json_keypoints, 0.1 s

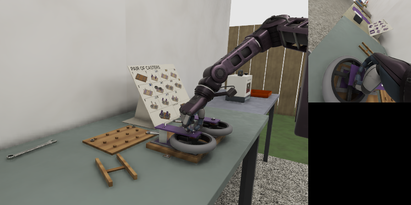R 418 -57 76, 1 0 -100, 16 99 0, 3, tips 15 27 90, 15 48 92, 6 36 54, -8 34 50, -18 33 45. Base. Camera 18 457 307, 73 -65 -21, -66 -75 1
{"arm": {"points": [416.1, -56.3, 196.5, 416.0, -68.0, 76.5, 419.7, -45.5, 76.5], "thumb": [14.7, 26.7, 90.1], "index": [15.3, 47.8, 91.9], "middle": [5.8, 36.4, 53.6], "ring": [-8.3, 33.6, 49.5], "little": [-17.6, 32.8, 44.5]}, "base": [0.0, 0.0, 0.000]}

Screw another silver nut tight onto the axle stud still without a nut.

{"arm": {"points": [416.4, -56.5, 195.3, 413.3, -66.1, 75.3, 420.4, -47.4, 75.3], "thumb": [15.2, 32.6, 87.9], "index": [16.7, 41.4, 88.4], "middle": [5.8, 36.9, 53.1], "ring": [-8.4, 34.2, 48.4], "little": [-17.7, 33.8, 43.7]}, "base": [0.1, -0.1, 0.000]}
